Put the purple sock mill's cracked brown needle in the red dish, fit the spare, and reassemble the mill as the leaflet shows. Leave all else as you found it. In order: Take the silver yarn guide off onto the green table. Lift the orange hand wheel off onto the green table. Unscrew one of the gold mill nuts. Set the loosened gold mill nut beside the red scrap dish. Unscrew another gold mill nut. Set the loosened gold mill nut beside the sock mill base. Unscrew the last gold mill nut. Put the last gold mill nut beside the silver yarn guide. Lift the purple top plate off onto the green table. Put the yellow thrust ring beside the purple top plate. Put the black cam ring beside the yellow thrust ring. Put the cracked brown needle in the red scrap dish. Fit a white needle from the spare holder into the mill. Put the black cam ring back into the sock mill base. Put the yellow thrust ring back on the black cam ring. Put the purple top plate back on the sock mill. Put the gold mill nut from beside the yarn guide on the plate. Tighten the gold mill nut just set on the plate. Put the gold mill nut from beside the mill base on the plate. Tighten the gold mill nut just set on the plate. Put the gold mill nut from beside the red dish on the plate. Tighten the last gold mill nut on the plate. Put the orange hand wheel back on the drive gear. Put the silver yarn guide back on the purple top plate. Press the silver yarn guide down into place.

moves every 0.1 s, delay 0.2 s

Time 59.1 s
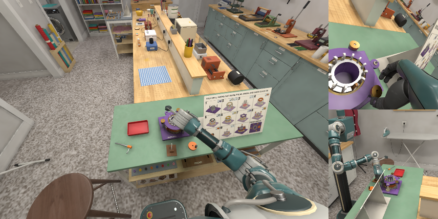C550 R539660349500600500571500571046t519511625i524572625m506572625r490540566l479539560e583622275 E490550

R487499518t503512499
R478499509t508509500
R475499496t509504500
R479500486t509497501
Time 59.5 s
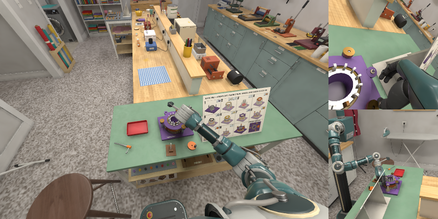C550 R540660357500600499571500571035t506522623i524572625m506572625r490540566l479539560e580621278 E490550

R490500479t506492502
R498501478t502489502e509501491
R503500484t497489502
Rt494492501
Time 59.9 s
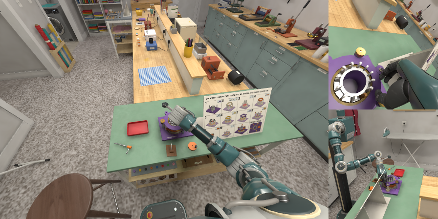C550 R534660353500600500571500571027t520530623i524572625m506572625r490540566l479539560e577623277 E490550

Rt493496500
Rt494499500
Rt496501500
Rt497503500
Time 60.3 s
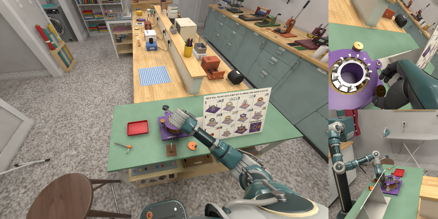C550 R535660350500600500571500571040t516517625i524572625m506572625r490540566l479539560e579623277 E490550

R500499498
R506499497t499504499
R514499496t499504499
R518499502t500505499
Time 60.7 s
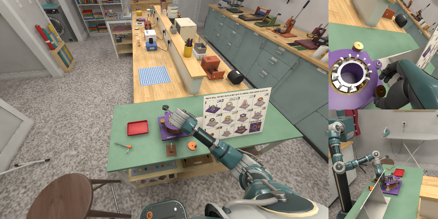C550 R535660350500600500571500571039t514518625i524572625m506572625r490540566l479539560e579623276 E490550

R518499509t500508499
R510499517t501509499
R499499521t504510499
R486499517t506508500
